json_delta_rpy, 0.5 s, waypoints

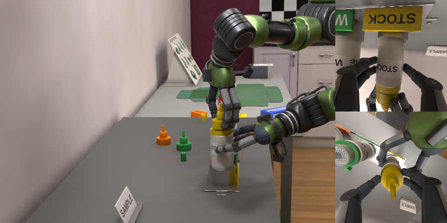R 445 115 164, -2 3 -100, -52 85 3, 42, tips 0 -29 145, 12 29 146, -12 31 146. L 437 121 102, 91 -17 -37, 18 98 0, 50, tips 0 32 145, 12 -35 146, -12 -36 146. Base. Camera 394 1327 483, 15 -96 -23, -99 -14 -3

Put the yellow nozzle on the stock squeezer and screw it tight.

{"right": {"position": {"x": -0.3, "y": 2.0, "z": 0.0}, "rotation": {"roll": 0.2, "pitch": 0.3, "yaw": 70.6}, "grip": 0.40, "thumb": {"thumb_x": 0.0, "thumb_y": -4.2, "thumb_z": 0.0}, "index": {"index_x": 0.0, "index_y": 4.6, "index_z": 0.0}, "middle": {"middle_x": 0.0, "middle_y": 2.9, "middle_z": 0.0}}, "left": {"position": {"x": -0.6, "y": 0.8, "z": 0.1}, "rotation": {"roll": -0.1, "pitch": 0.2, "yaw": -8.1}, "grip": 0.29, "thumb": {"thumb_x": 0.0, "thumb_y": -12.8, "thumb_z": -3.7}, "index": {"index_x": 0.0, "index_y": 10.2, "index_z": -1.5}, "middle": {"middle_x": 0.0, "middle_y": 11.1, "middle_z": -1.8}}, "base": {"forward": 0.5, "left": -0.7, "turn_left": 0.0}}
